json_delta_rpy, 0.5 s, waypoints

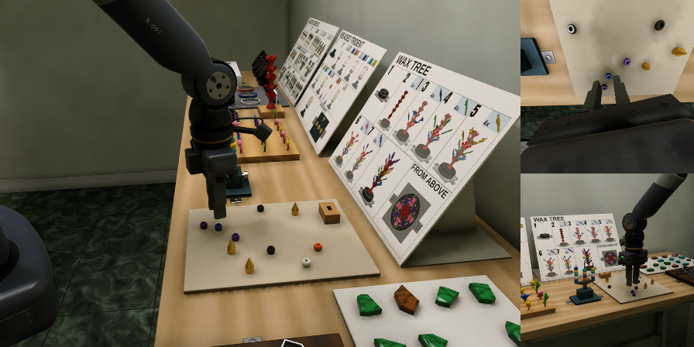R 444 -64 54, 0 0 -100, -30 -95 0, 24. Base. Camera 102 -608 420, 57 70 -43, 77 -63 -1

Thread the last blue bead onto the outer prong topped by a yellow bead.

{"arm": {"position": {"x": -0.9, "y": -1.2, "z": -33.2}, "rotation": {"roll": -0.3, "pitch": 0.0, "yaw": -0.5}}, "base": {"forward": 0.2, "left": 0.0, "turn_left": 0.0}}
